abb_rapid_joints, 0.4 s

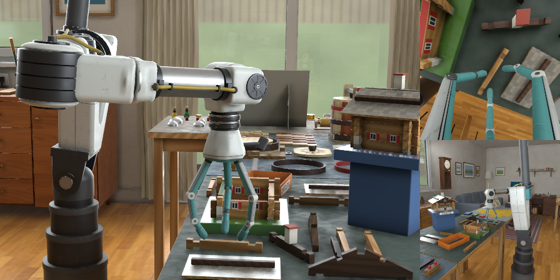R joints 103 85 -101 122 -93 86 -47, 391 -348 38, 0 0 -100, -11 -99 0, 51, tips 0 -16 199, 35 20 199, -35 20 200. Torso joints 253. Base. Camera 432 -1606 425, -5 99 -16, 100 6 1
MoveAbsJ [103.0,84.8,-100.6,121.6,-92.6,85.6,-46.5], vmax, fine, tool0;
g_MoveTo 51.3;
Set_thumb [0.0,-15.5,199.1];
Set_index [35.0,19.9,199.1];
Set_middle [-34.9,20.2,199.7];
Set_torso [253.1];
Set_base [0.0,0.0,0.0];

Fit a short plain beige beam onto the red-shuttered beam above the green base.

MoveAbsJ [101.2,84.0,-101.5,120.8,-94.4,83.5,-46.8], vmax, fine, tool0;
g_MoveTo 50.8;
Set_thumb [0.0,-16.0,199.2];
Set_index [34.8,19.7,199.1];
Set_middle [-34.7,20.0,199.7];
Set_base [0.0,0.1,0.0];
